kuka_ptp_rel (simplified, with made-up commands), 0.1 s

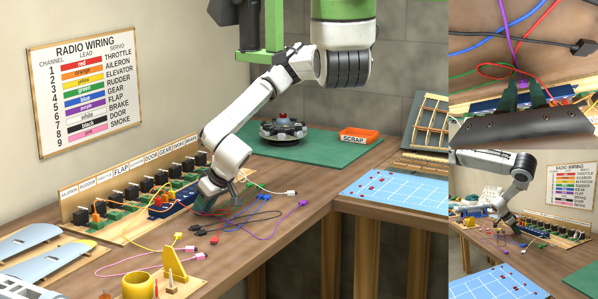R joints 46 82 -125 122 -154 69 -78, 744 25 18, 57 -4 -82, 7 100 0, 28. Torso joints 507. Base. Camera -406 1360 756, 59 -74 -31, -79 -61 -3

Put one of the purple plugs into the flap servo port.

GRIP(2.0)
